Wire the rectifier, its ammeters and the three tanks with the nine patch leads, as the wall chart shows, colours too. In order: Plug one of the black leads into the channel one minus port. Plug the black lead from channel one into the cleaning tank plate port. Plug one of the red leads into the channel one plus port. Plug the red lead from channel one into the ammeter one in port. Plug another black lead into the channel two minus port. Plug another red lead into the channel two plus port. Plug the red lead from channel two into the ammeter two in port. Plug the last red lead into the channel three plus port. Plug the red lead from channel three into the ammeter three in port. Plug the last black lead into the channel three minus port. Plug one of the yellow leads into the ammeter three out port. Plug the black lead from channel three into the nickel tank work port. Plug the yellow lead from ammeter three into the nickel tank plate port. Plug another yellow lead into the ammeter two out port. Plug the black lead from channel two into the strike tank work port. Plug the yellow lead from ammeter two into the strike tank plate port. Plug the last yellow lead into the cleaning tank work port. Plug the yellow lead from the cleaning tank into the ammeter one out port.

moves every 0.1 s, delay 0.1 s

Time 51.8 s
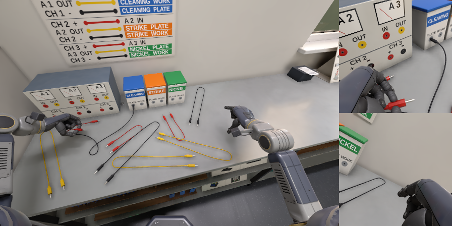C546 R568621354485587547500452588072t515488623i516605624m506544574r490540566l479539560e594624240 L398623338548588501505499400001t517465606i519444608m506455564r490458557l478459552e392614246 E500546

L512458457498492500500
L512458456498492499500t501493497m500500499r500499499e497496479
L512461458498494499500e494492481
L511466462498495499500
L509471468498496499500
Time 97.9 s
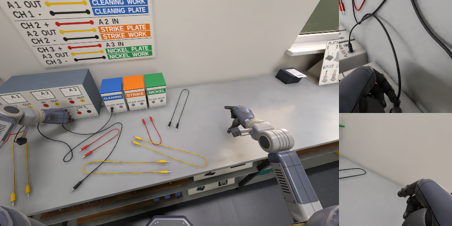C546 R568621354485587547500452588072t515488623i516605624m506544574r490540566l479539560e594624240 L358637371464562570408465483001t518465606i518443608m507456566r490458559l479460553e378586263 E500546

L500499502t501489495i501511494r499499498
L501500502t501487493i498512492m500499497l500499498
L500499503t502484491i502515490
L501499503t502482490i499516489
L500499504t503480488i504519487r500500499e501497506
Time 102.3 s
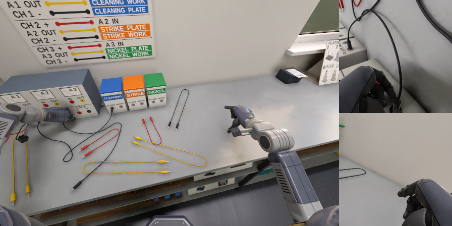C546 R568621354485587547500452588072t515488623i516605624m506544574r490540566l479539560e594624240 L357637374464562570408466483008t518470606i518437608m506456571r490459562l479461557e379585266 E500546

Lr500500502l500500502
Lm500500501
Lr500501501
L501498499r500501501l501500501
L501498500
Lr500501501
hold
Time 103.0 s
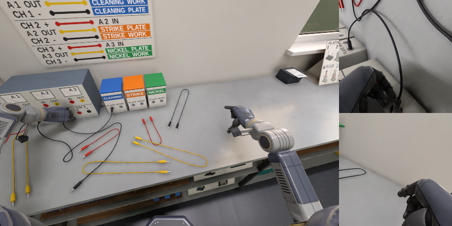C546 R568621354485587547500452588072t515488623i516605624m506544574r490540566l479539560e594624240 L357637374464562570408466483007t517469606i518437608m506456574r490459565l479461559e379585266 E500546

hold
hold
Le504509503
Le507516504
Le508517504
Le508516505
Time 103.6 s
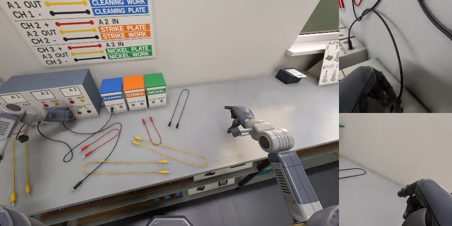C546 R568621354485587547500452588072t515488623i516605624m506544574r490540566l479539560e594624239 L357637374464561570408466483007t517469606i518437608m506456574r490460566l479461560e381589267 E500546

Le510516506
L501499499500500500500e511515507
Le510513507
L500499499e510512508
Le512512509
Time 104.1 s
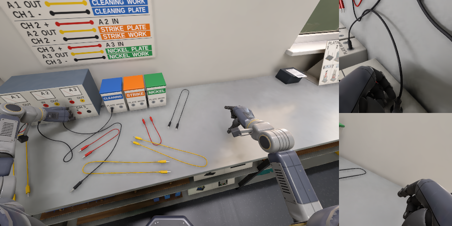C546 R568621354485587547500452588072t515488623i516605624m506544574r490540566l479539560e594624239 L357637374465562570408466483007t517469606i518437608m506456574r490460566l479461560e386597269 E500546

Le512511510
hold
hold
hold
L502492490t500502500i500498500
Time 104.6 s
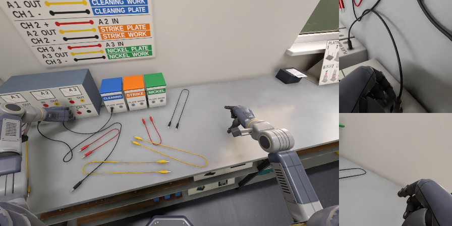C546 R568621354485587547500452588072t515488623i516605624m506544574r490540566l479539560e594624240 L357637374465562570408466483007t517469606i518437608m506456574r490460566l479461560e390601272 E500546

L504485481500499500500
L506481474500494499500
L508480471499489498500
L508482470498482497500
L508484471499476495500
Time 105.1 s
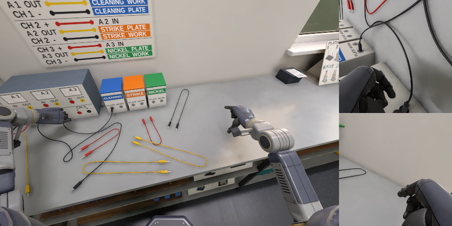C546 R568621354485587547500452588072t515488623i516605624m506544574r490540566l479539560e594624240 L360629362457563565410467472010t517471606i518435608m506456574r490460566l479461560e390608262 E500546

L510488472500473495500
L512491472499472495500
L514493473500473494500
L515494474501474494500
L516494477501477495500
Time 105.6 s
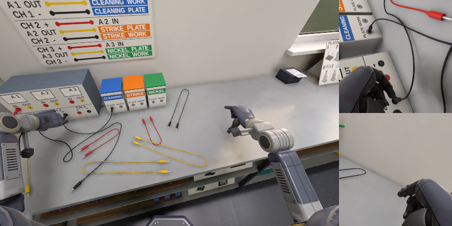C546 R568621354485587547500452588072t515488623i516605624m506544574r490540566l479539560e594624240 L365624346437569537432475431010t517471606i518435608m506456574r490460566l479461560e397619251 E500546

L516495481500482497500
L514500486500488498500
L510506491500492498500
L505505495500496499500
hold
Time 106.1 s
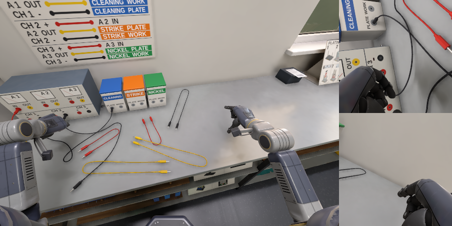C546 R568621354485587547500452588072t515488623i516605624m506544574r490540566l479539560e594624240 L372624337433572520452479415010t517471606i518435608m506456574r490460566l479461560e406626248 E500546

L500500499
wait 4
L500500500
hold
hold
hold
